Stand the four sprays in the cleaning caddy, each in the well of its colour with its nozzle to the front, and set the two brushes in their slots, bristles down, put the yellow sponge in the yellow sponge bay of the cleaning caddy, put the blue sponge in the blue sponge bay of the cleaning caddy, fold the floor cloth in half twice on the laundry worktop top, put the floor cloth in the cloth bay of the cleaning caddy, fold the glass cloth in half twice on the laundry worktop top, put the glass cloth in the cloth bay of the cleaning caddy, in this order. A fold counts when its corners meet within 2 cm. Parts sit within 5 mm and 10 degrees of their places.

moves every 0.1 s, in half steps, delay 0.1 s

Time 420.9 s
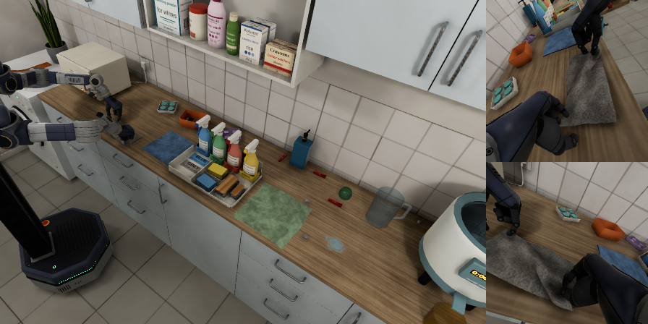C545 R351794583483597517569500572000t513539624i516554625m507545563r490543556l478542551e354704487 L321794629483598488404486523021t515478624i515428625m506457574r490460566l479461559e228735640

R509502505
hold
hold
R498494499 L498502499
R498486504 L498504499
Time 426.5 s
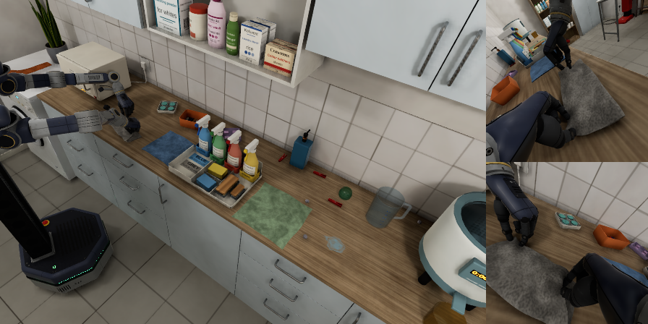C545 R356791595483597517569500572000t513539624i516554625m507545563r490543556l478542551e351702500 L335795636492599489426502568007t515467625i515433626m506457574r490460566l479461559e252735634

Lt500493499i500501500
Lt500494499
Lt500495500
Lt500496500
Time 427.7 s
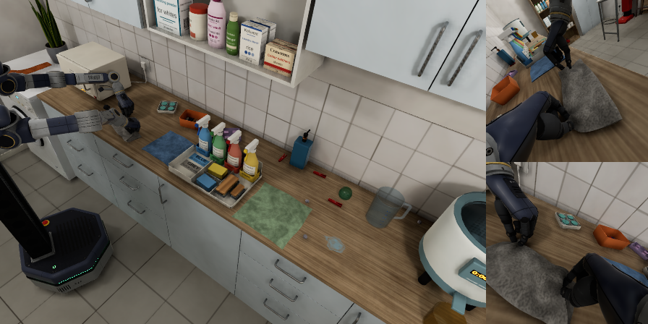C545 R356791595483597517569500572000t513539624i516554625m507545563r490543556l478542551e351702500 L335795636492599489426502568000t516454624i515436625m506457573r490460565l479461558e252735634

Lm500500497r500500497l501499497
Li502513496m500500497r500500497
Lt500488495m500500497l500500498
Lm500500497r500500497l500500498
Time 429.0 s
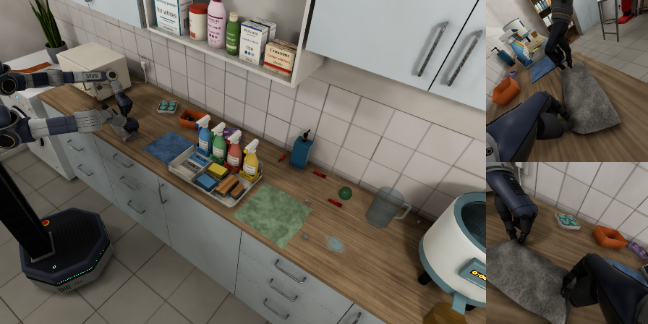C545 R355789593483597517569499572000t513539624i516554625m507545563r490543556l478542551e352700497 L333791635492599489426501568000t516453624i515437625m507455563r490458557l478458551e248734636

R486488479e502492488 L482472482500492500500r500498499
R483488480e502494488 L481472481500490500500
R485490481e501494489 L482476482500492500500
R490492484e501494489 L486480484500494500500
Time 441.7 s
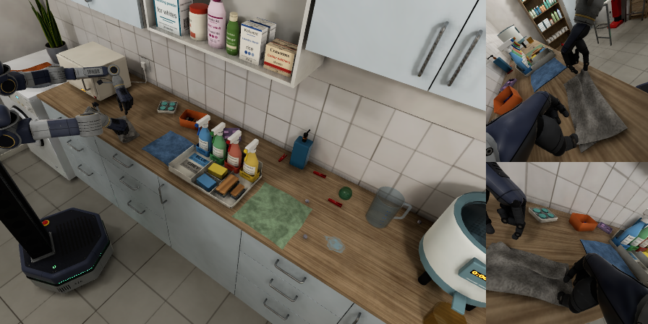C545 R345787587494597524592496538008t515530625i516563626m506543574r490540566l478539559e352705499 L336783633490599490431501573022t515479624i515427625m506457574r490460566l478461560e253729636

R493516501t500505500i501494500
R498516499t500505500i501494500
R499516497t500505500i501494500
R497516496t500505500i501495500
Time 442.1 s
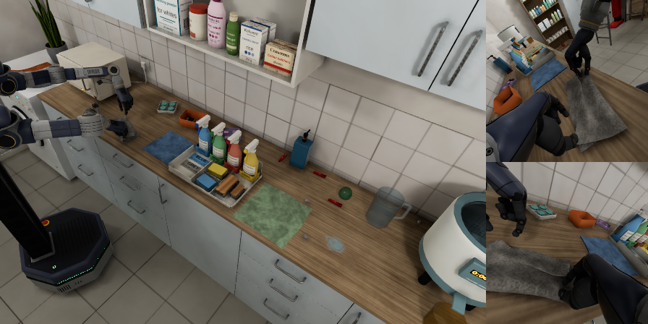C545 R344791588495597524594496534000t515536625i516556626m506543574r490540566l478539559e351709502 L336783633490599490431501573022t515479624i515427625m506457574r490460566l478461560e253729636

R499514497t500505500i501494499
R498512499t500505500i501494498
R499512497t499507500e498506504
Re498502504
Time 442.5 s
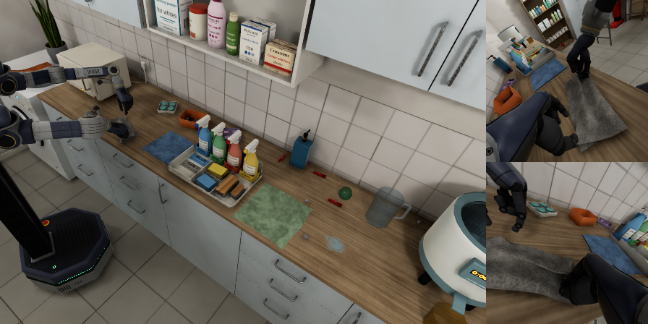C545 R344794588495597524594496535000t515540625i517550625m506543574r490540566l478539559e351712502 L336783633490599490431501573022t515479624i515427625m506457574r490460566l478461560e253729636

Rt500506499i499500500
Rt501510497i501492498m500500499r500500499
Rt501514495i502487495m500500497r500500497l501501498
Rt501517494i503483494
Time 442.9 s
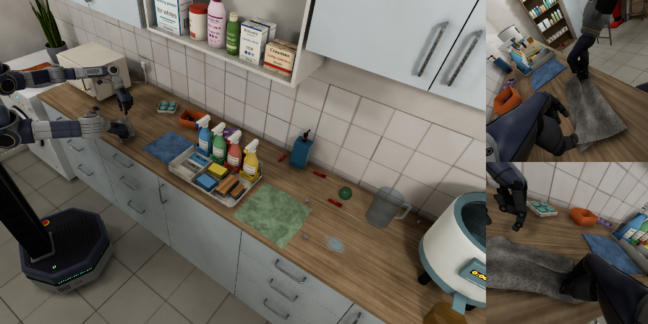C545 R344795588495597524594496535000t515542626i517552626m506543574r490540566l478539559e350711502 L336783633491599490431501573022t515479624i515427625m506457574r490460566l478461560e253729636

Rm500500497
R501504498t501510497i501492497m500500499
R504504500t500489501i499513502m500500501r500500501l500500501
R507504499t500471500i498529501m500500503r500500502l500500502
R507504499t500468499i498534500m500500503
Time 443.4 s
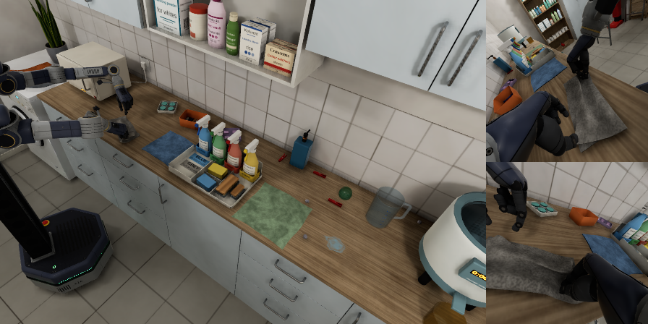C545 R344795588495597524594496535000t515541626i517552626m506544571r490540563l479540557e350712502 L336783633491599490431501573022t515479624i515427625m506457574r490460566l478461560e253729636

R504504500t500466498i499532498r500500502
R503504499t499470496i499527496m500500501l500499501
R504502500i500519496
R506500501t500498499
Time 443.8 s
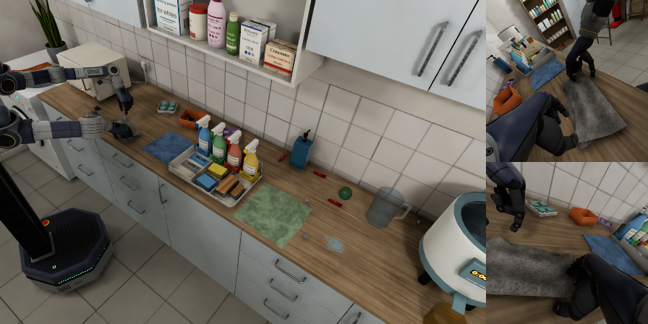C545 R345795589495597524594496535044t516506624i515587625m506543574r490540566l479539559e350712502 L336783633490599490431501573022t515479624i515427625m506457574r490460566l478461560e253729636

R504498500t501506502i500504499
R504498500i500499500
R504498500t500505501i500496501
R504498500i500494502
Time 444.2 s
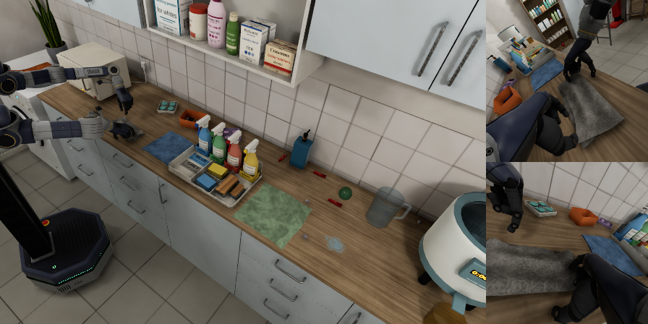C545 R347795589495597524594496535050t516505624i515597622m506543574r490540566l479539560e350712502 L336783633490599490431501573022t515479624i515427625m506457574r490460566l478461560e253729636

R504500500t499501500i500494503
R506500501i499493502
R504500500i500494502
R504500500i500495501
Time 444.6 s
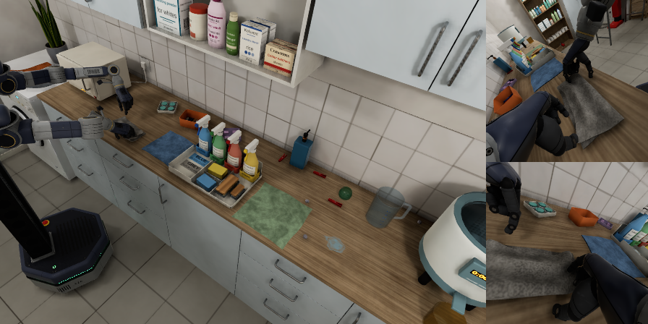C545 R348795590495597524594496535045t515507624i515591625m506543574r490540566l479539560e350712502 L336783633490599490431501573022t515479624i515427625m506457574r490460566l478461560e253729636

R504500500i500495501e499494506
R504500500
R504500500
R504500500
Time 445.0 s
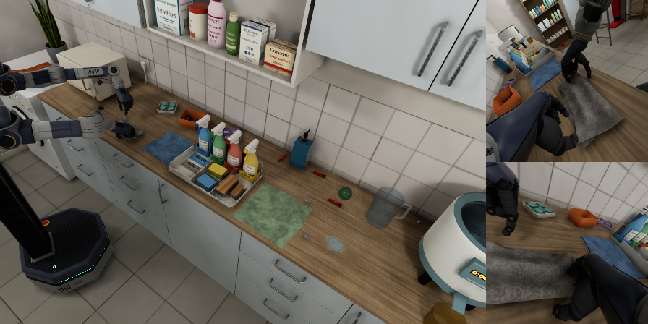C545 R350795590495597524594496535042t515507624i515586626m506543574r490540566l479539560e350711503 L336783633490599490431501573022t515479624i515427625m506457574r490460566l478461560e253729636

R504502500
R504502500i501501499
R504502500i501502499
R506502501i500504499
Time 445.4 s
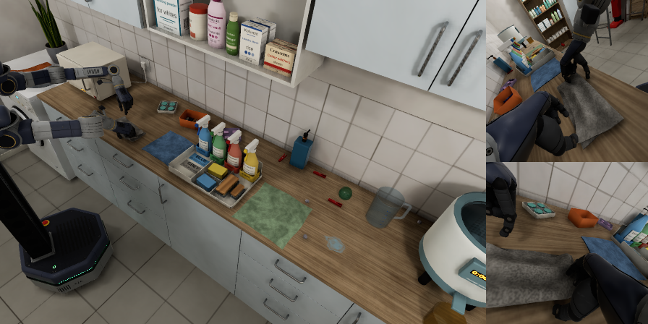C545 R351795591495597524594496535041t515507624i515583626m506543574r490540566l479539560e350711503 L336783633491599490431501573022t515479624i515427625m506457574r490460566l478461560e253729636

R504500500
Ri499504500
R499492497
R500480496i500503500
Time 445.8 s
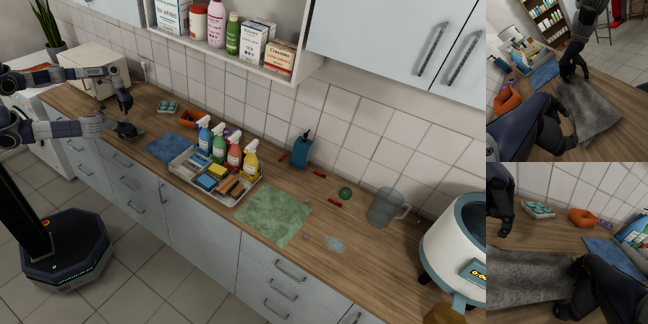C545 R352795591495597524594496535042t515507624i515585625m506543574r490540566l479539560e350711503 L336783633490599490431501573022t515479624i515427625m506457574r490460566l478461560e253729636

R500470491500496500500
R499464481499488502500i500500501e509468475
R500460470499480502500i500499500e510460460
R501460464499474502500e511458445
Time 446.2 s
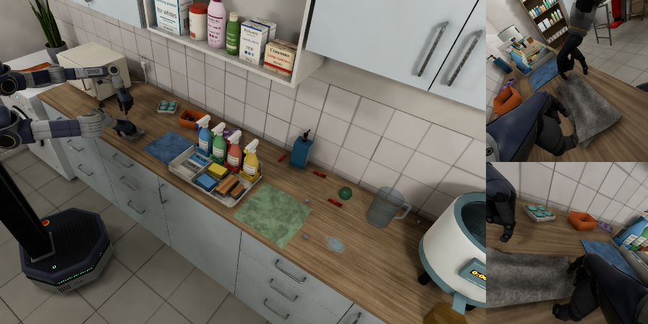C545 R352790589494597524592497538043t515507624i515588625m506543574r490540566l479539560e352707499 L336783633490599490431501573022t515479624i515427625m506457574r490460566l478461560e253729636

R501466464499476502500i500499500e507460447
R500474470499480502500e503464459
R499484481499486502500
hold
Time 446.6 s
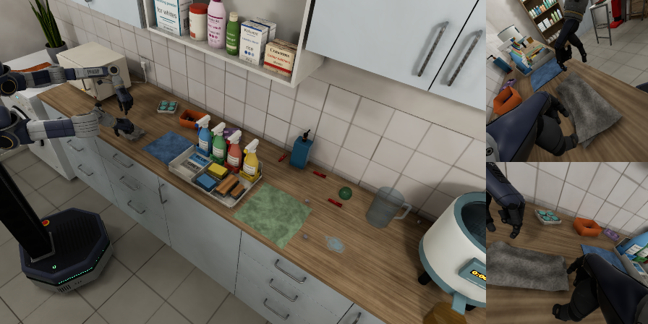C545 R352782582489597521584498554043t515507624i515587625m506543574r490540566l479539560e353698489 L336783633490599490431501573022t515479624i515427625m506457574r490460566l478461560e253729636

hold
hold
L486504484500496500500
L475510466499492502500
